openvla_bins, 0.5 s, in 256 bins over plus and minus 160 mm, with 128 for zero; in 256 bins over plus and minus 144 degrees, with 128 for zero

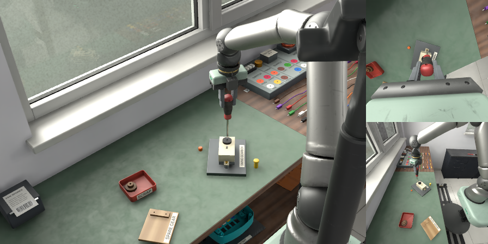R 146 -65 1425, 5 77 63, 96 -20 17, 28. Base. Camera 1026, -6 -79 -61

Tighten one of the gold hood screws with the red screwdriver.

128 128 128 131 168 160 44 128 128 128
